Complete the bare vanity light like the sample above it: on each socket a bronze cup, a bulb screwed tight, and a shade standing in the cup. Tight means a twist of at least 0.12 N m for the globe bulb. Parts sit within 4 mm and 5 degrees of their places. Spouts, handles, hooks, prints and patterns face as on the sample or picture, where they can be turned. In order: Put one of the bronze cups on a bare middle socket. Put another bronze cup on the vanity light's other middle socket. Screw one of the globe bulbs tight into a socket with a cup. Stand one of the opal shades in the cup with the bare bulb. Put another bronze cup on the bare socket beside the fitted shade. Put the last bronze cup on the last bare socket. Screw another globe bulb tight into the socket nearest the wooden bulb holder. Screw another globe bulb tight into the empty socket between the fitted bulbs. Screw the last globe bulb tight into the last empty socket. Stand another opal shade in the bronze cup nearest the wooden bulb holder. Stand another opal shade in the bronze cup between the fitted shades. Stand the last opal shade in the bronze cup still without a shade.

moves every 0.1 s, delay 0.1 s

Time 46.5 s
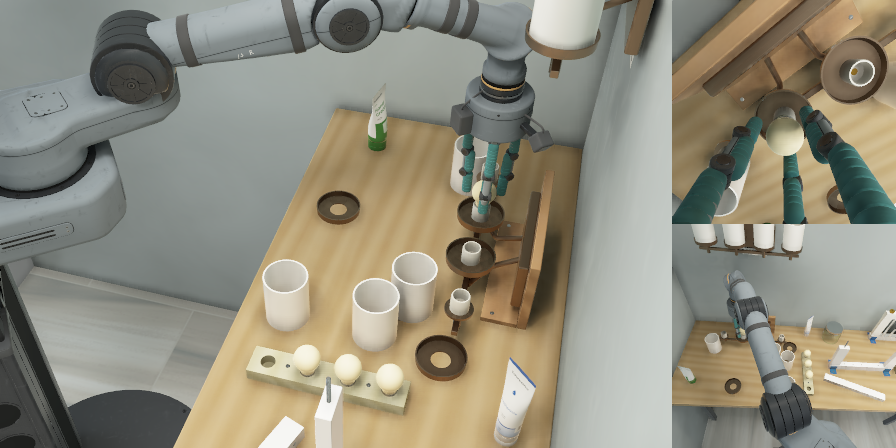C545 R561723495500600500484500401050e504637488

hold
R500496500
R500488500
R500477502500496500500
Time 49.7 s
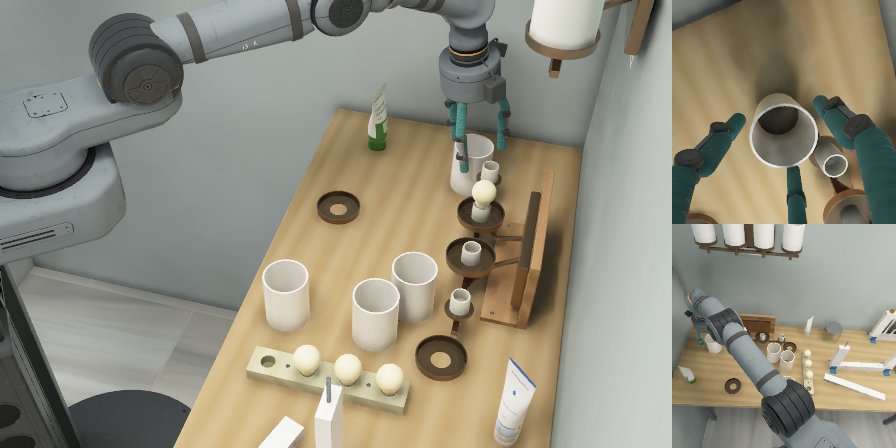C545 R563732534516599503598484507082e500643508

hold
hold
hold
R500498500
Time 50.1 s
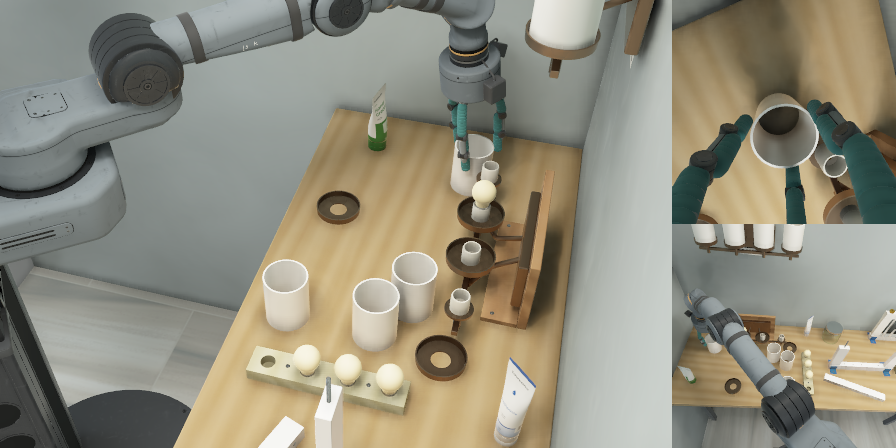C545 R563732534516599503598484507070e500643508

R500489500
R501478500
R500463500
R500451499
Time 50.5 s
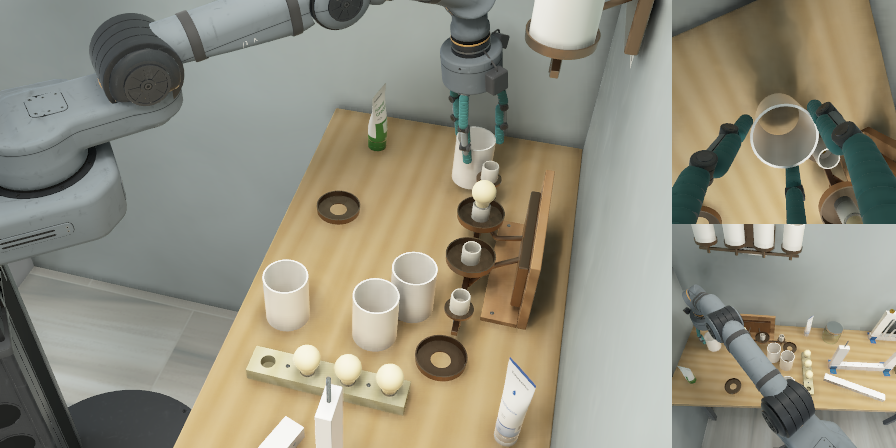C545 R563726534516599503598484507070e500641508

R499446494
R499447487
R498455474
R498463461
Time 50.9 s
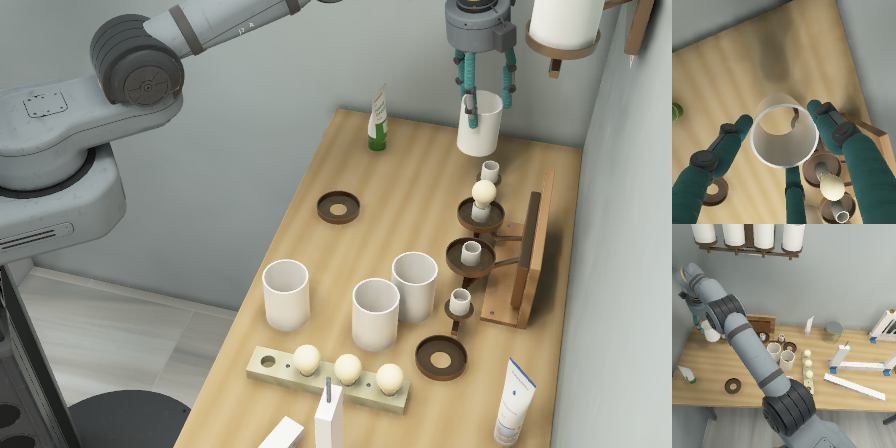C545 R563704531516599503598484507070e498629506

R497472451
R496479448
R496488448
R496494449
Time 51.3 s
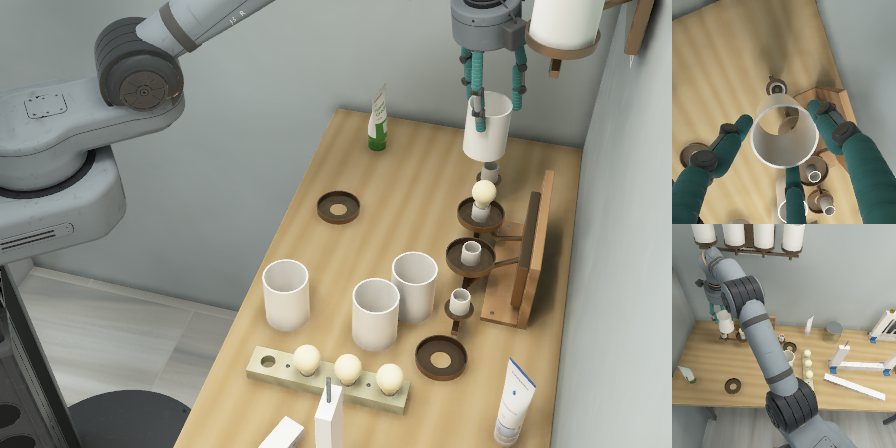C545 R562693510516599503598484507070e495613494

R497501460
R498504472
R499504487
hold
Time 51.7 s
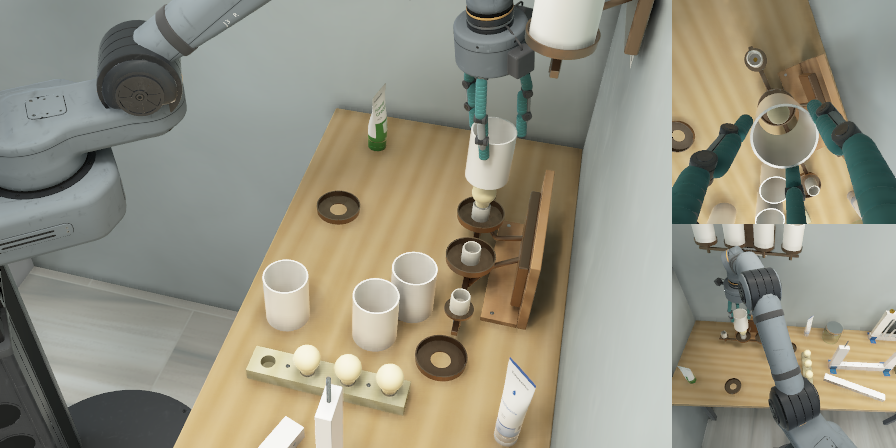C545 R561693495516599503598484507070e493607483

hold
hold
R500507500
R500517500
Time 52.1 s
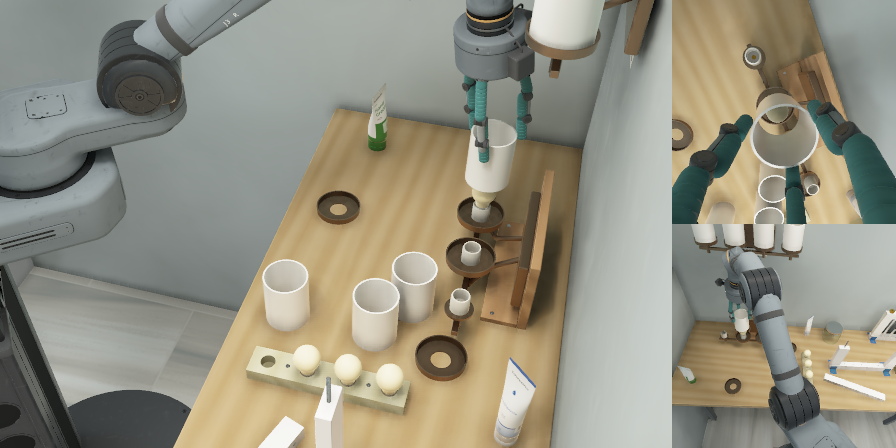C545 R561694495516599502598484507070e493607483

R500527500
R500532500
R499530500
R499523501
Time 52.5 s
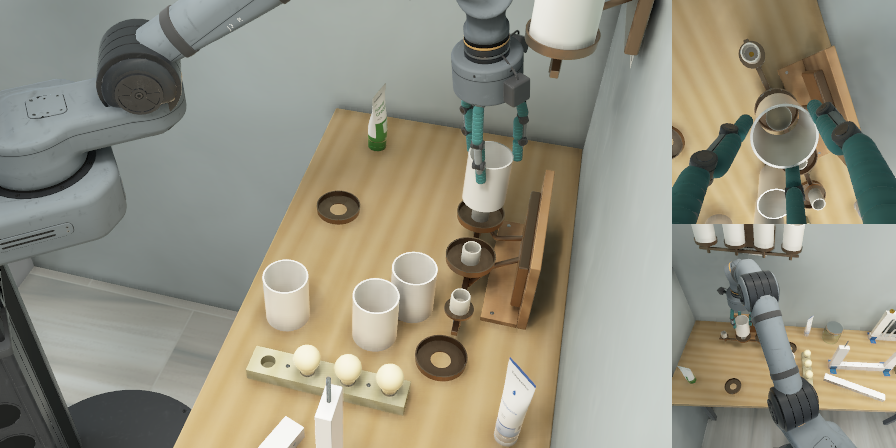C545 R561706494516599502599484507070e495611484

R500516500
R500512499
R500510499
R500508500
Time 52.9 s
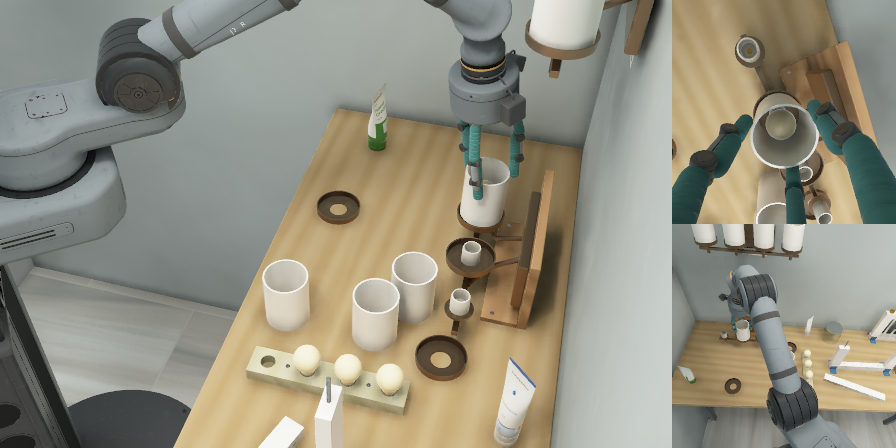C545 R561713494516599502598484507070e497614484

R499505501
hold
hold
hold
